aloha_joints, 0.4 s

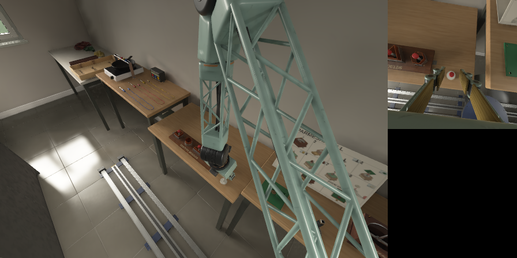R joints -32 48 143 -135 30 19, 544 175 106, 35 -21 -92, -51 -86 1, 50. Torso joints 159. Base. Head 14 45. Camera 59 230 889, 69 18 -70, 25 -97 0
[-0.553, 0.837, 2.498, -2.355, 0.530, 0.331, 0.28, 0.159, 0.000, 0.000, 0.000, 0.250, 0.777]

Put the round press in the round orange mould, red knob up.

[-0.553, 0.866, 2.493, -2.382, 0.547, 0.363, 0.28, 0.159, 0.000, 0.000, 0.000, 0.250, 0.777]
